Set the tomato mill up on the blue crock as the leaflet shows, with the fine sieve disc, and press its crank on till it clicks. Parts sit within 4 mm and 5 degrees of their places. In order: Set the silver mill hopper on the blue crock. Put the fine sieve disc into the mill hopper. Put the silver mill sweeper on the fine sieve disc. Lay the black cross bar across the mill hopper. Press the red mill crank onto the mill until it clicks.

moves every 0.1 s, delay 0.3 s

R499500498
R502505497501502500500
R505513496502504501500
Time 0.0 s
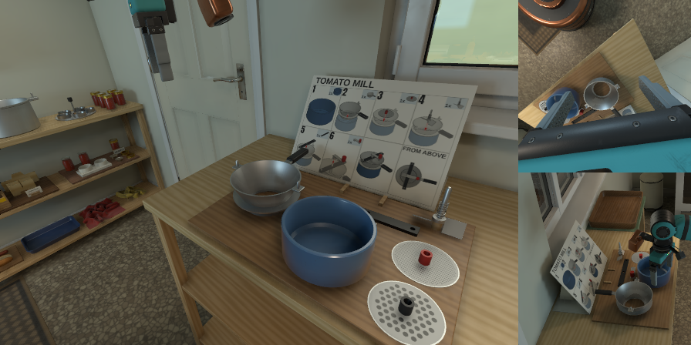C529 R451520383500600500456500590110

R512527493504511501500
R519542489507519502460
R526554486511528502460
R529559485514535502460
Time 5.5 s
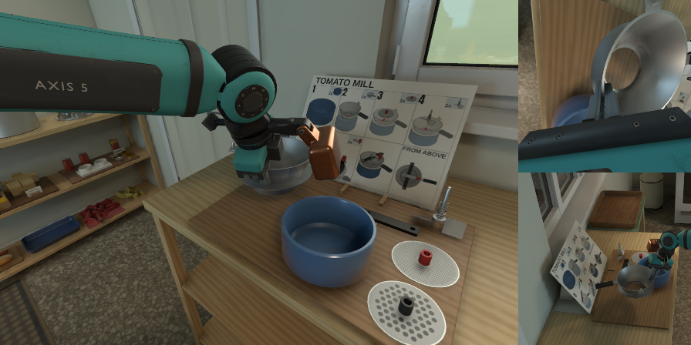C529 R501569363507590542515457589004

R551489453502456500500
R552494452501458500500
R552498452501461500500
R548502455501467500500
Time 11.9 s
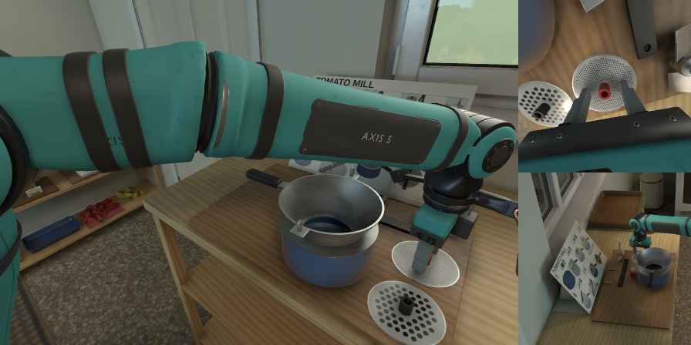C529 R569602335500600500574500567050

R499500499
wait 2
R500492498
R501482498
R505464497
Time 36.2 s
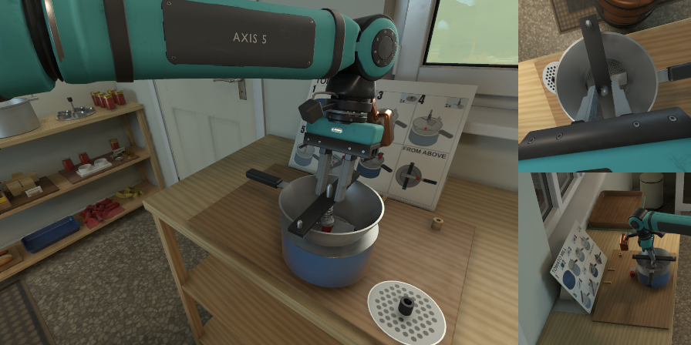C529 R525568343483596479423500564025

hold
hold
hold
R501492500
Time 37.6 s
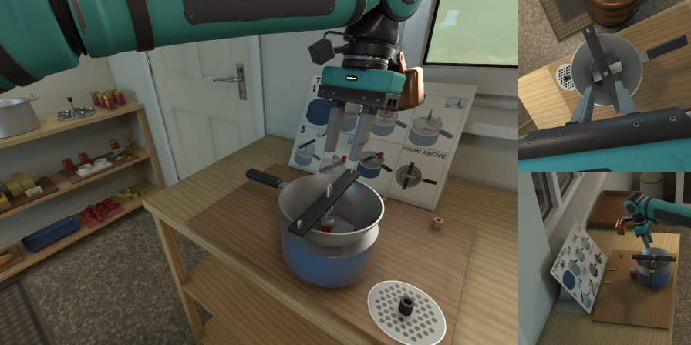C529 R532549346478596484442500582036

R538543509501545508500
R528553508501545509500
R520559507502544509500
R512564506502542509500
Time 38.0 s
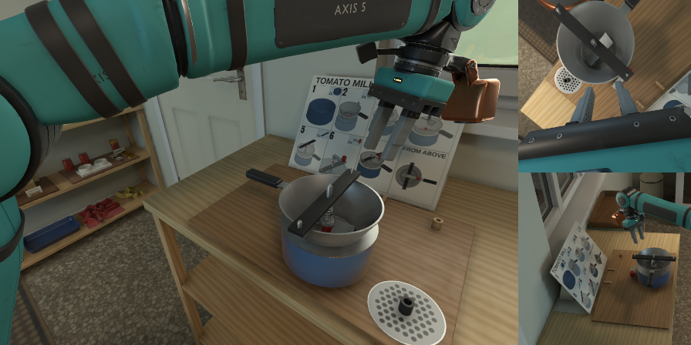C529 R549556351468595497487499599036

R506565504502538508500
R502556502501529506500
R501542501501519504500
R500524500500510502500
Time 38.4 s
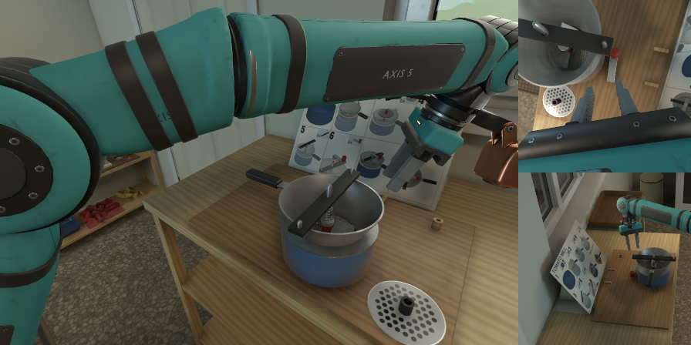C529 R556575354461591517536498593036

hold
R499504499500501500500
hold
hold
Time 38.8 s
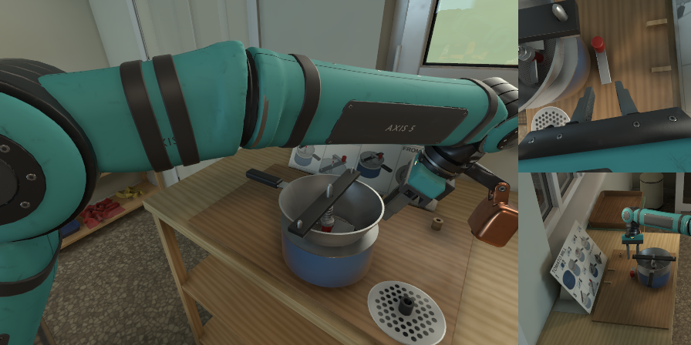C529 R556588355461588526556500583036

R497506500
R494513503
R490523506
R487530509
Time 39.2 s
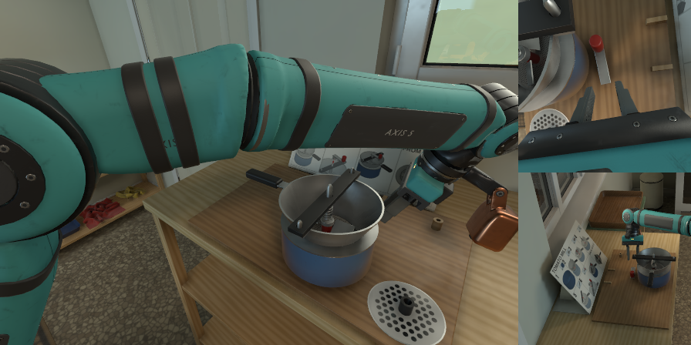C529 R556589355461588526557500582036

R487529508
R490523506
R494513502
hold
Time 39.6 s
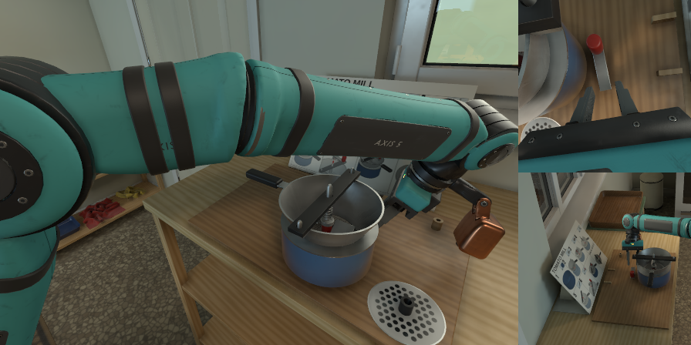C529 R553598357461588526557500582036

hold
R499500499501500500464
hold
hold
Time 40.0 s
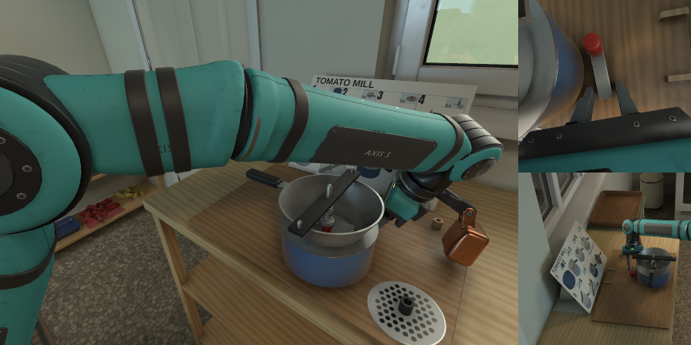C529 R551601358461588526557500582036

hold
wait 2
R501493500
R503484503
R509473509
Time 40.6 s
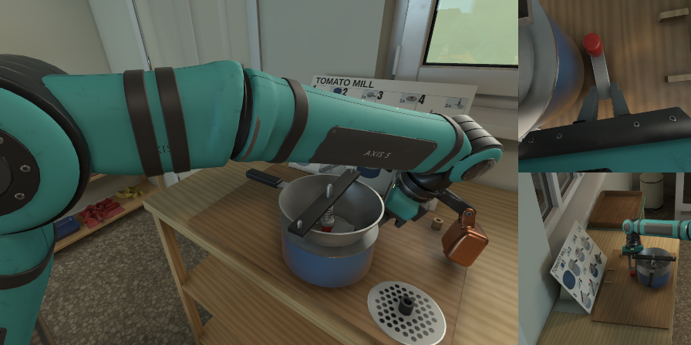C529 R551601358461588527557500582021

R515464515
R516453516
R513443513
R505436506
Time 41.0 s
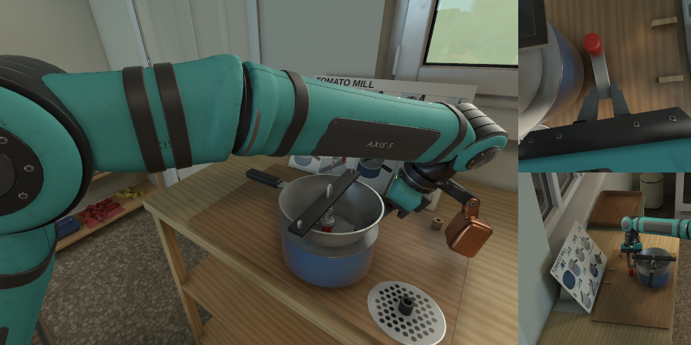C529 R553595360462588527557500582021

R498433500501501500500
R489435494501502500500
R482440488500503500500
R472450482500504500500
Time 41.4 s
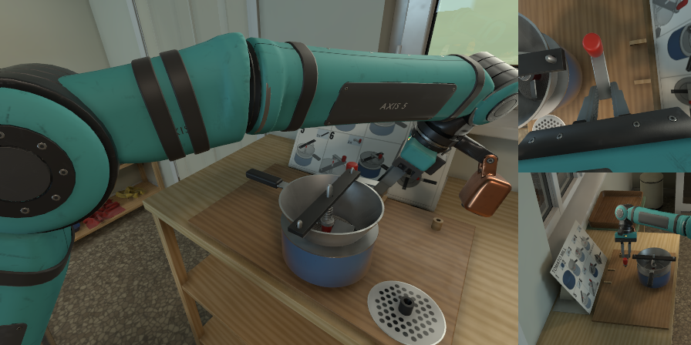C529 R557577364462588527557500582021

R463461477500504501500
R454475472
R448487468500503500500
R445499465500503500500
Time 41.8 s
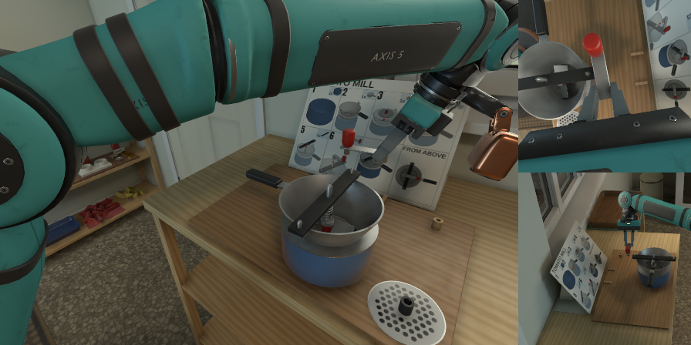C529 R549557360463588528560500580021

R446505466500503500500
R455508471500502500500
R467507479
R481505487
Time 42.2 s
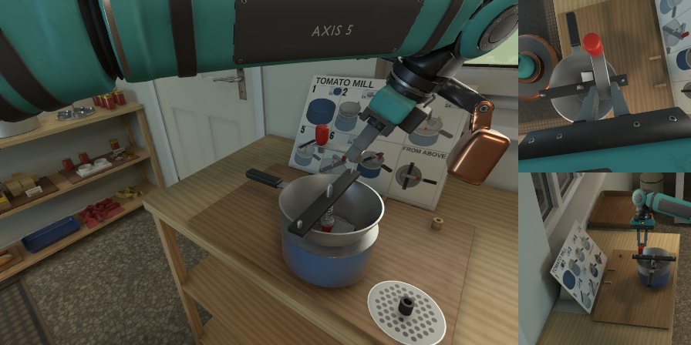C529 R534554351464588530563499578021

hold
R497501497
hold
hold
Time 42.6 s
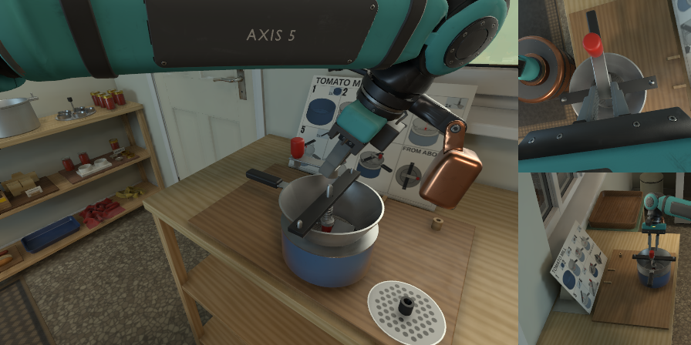C529 R524556344464588530564499577021

hold
R500506498
R500512498
R500517498
R500516498
R500514498
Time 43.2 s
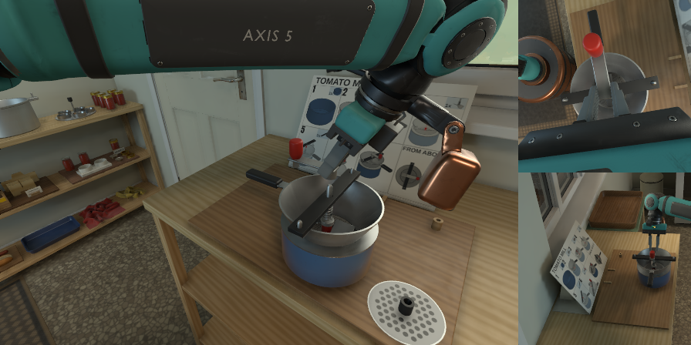C529 R523557344464588530564500577021

R500512498
R500508499
hold
hold
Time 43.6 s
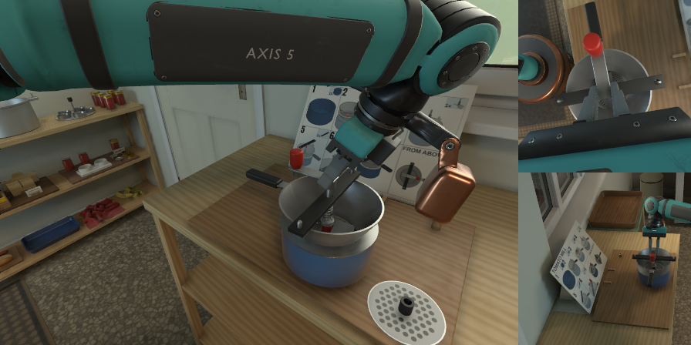C529 R524561344464588530564500577021

R499504499
R498507500
R497510500
R497513501
hold
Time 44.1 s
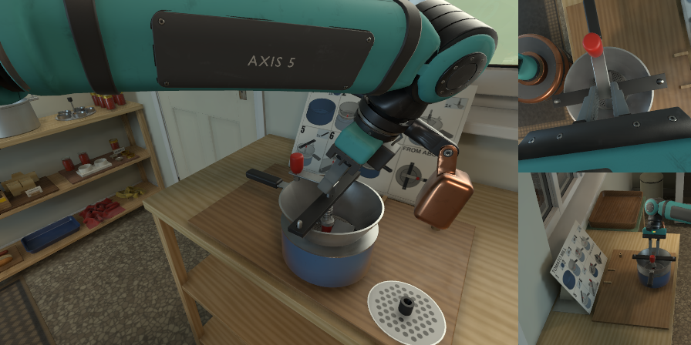C529 R524563344464588530564500577021

hold
R498512500
hold
R499508499
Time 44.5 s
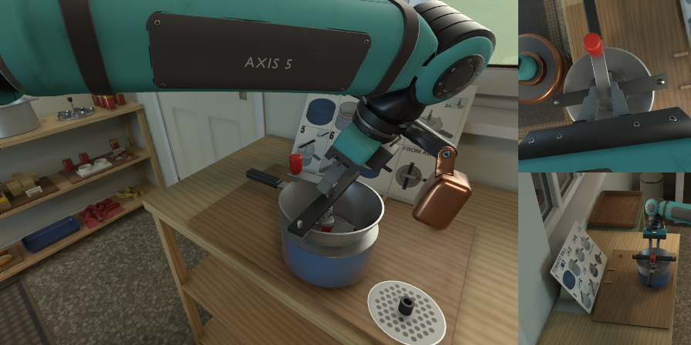C529 R523563344464588531564499577021

R500503499
R500499498
R500495498
R499494498
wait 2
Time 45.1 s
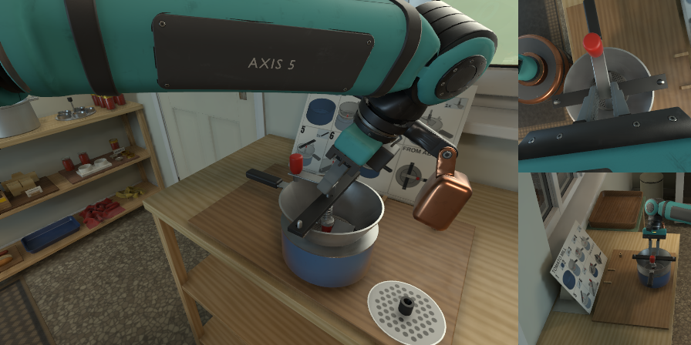C529 R524563344463588530564500577021

hold
hold
R499503499
R499506499
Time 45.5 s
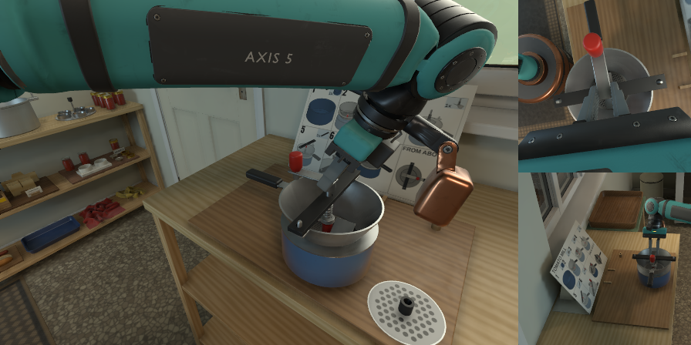C529 R523562344464588530564500577021

R499506499
R499504499500500500523
hold
hold
hold
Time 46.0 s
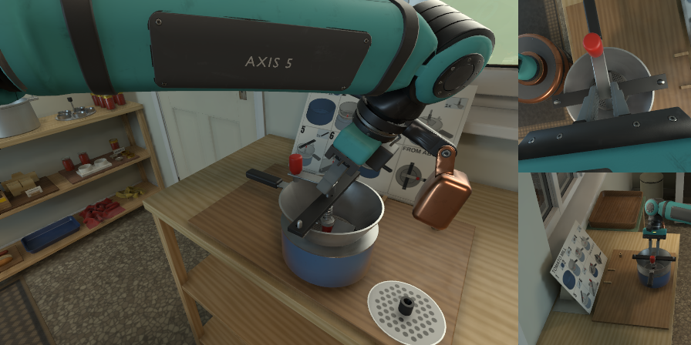C529 R523563344464588530564500577023

R500499498
R502495496
R504487494500500500536
R507474492
R509461490
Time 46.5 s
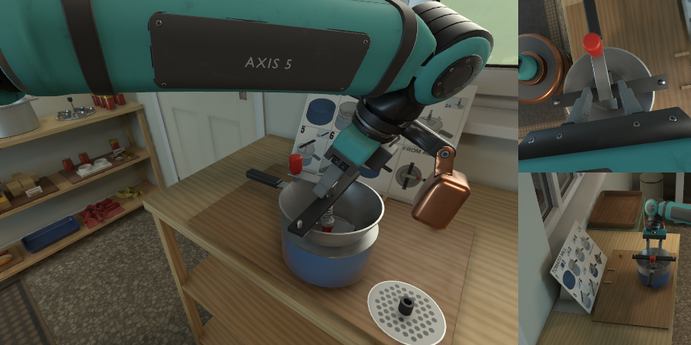C529 R523563344464588530564500577044

R508451491
R505449493
R502457496
R500469498
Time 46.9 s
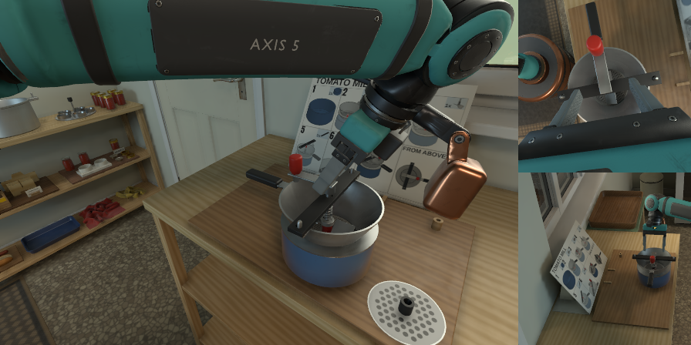C529 R525557342464588530564500577080

R500483499
R499492499
hold
hold
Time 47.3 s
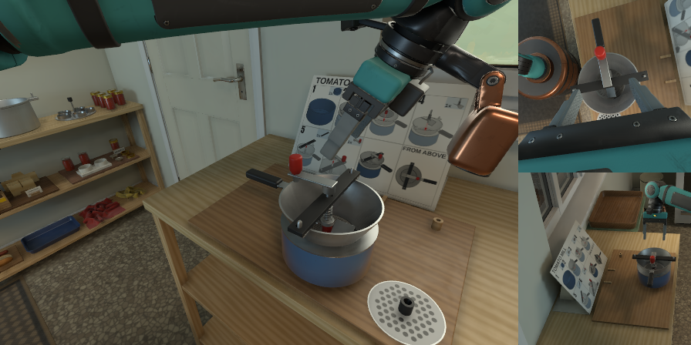C529 R527542341464589530564500577080

hold
hold
hold
hold
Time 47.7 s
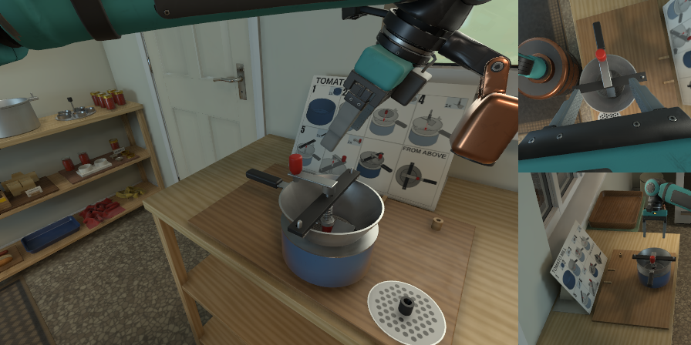C529 R527539341464588530564500577080

hold
hold
hold
hold
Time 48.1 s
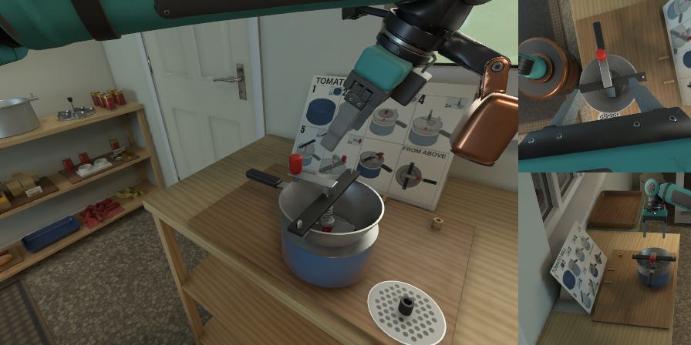C529 R527540341464588530564500577080

hold
hold
hold
hold
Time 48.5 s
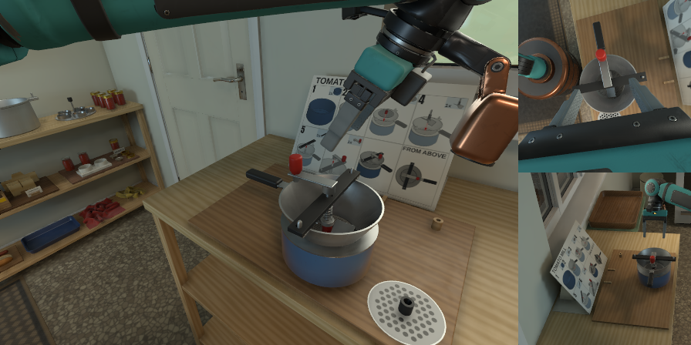C529 R527540341464588530564500577080

done
